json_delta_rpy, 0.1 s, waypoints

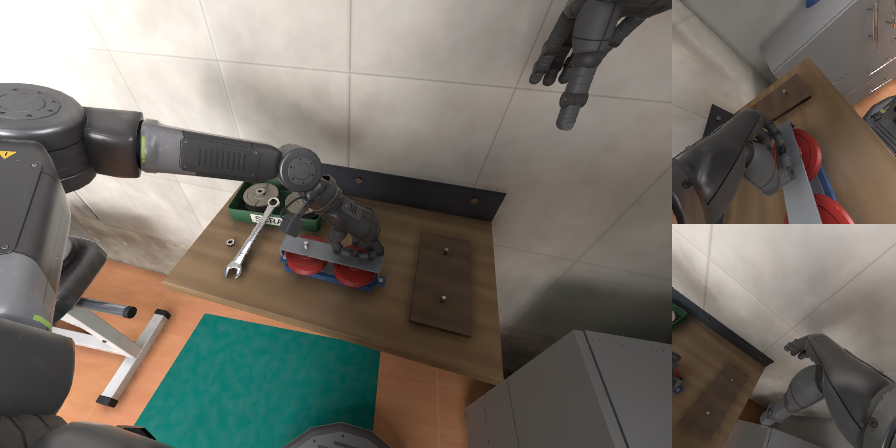R 473 -160 1264, 0 0 -100, 100 0 0, 96, tips 15 -12 123, 21 106 124, 4 106 125, -13 107 122, -28 104 102. L 426 53 943, 0 0 -100, -5 100 0, 5, tips 18 -32 106, 18 -60 107, 6 -45 63, -10 -42 56, -22 -42 51. Base. Head 14 46. Camera 82 -1 1414, 66 18 -73, 24 -97 -2

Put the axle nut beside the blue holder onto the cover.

{"right": {"position": {"x": 0.1, "y": 0.3, "z": 0.4}, "rotation": {"roll": -0.1, "pitch": 0.2, "yaw": 0.0}}, "left": {"position": {"x": -0.1, "y": 0.3, "z": -0.4}, "rotation": {"roll": 0.1, "pitch": 0.1, "yaw": -24.0}, "grip": 0.00, "thumb": {"thumb_x": 0.2, "thumb_y": -5.0, "thumb_z": -2.3}, "index": {"index_x": 1.0, "index_y": 5.9, "index_z": -2.1}, "middle": {"middle_x": 0.0, "middle_y": 0.8, "middle_z": 0.5}, "ring": {"ring_x": -0.1, "ring_y": -0.2, "ring_z": -0.1}, "little": {"little_x": 0.3, "little_y": 0.0, "little_z": -0.1}}, "base": {"forward": 0.1, "left": 0.0, "turn_left": 0.0}}
